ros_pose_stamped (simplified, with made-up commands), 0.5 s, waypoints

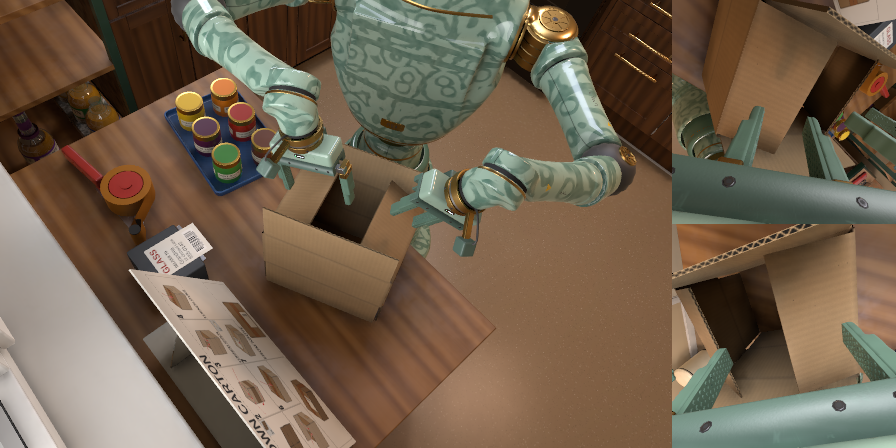R 527 -70 280, 3 27 -96, -9 -96 -27, 110. L 526 94 292, -6 -51 -86, 13 -86 50, 40. Base. Camera 1043 67 1054, -51 -9 -86, -33 94 9
right_pose: {position: {x: 0.5267, y: -0.0696, z: 0.2795}, orientation: {x: -0.989, y: 0.045, z: -0.007, w: 0.138}}
right_gripper: {position: 0.1097}
left_pose: {position: {x: 0.5256, y: 0.0943, z: 0.2917}, orientation: {x: 0.963, y: 0.057, z: -0.047, w: 0.260}}
left_gripper: {position: 0.0396}
base: {forward: 0.0000, left: 0.0000, turn_left: 0.000}

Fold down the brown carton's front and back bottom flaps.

right_pose: {position: {x: 0.5422, y: -0.0155, z: 0.2769}, orientation: {x: -0.999, y: 0.045, z: -0.002, w: -0.004}}
right_gripper: {position: 0.1100}
left_pose: {position: {x: 0.4998, y: 0.1467, z: 0.2834}, orientation: {x: 0.803, y: 0.354, z: -0.261, w: 0.403}}
left_gripper: {position: 0.0496}
base: {forward: 0.0000, left: 0.0000, turn_left: -0.001}
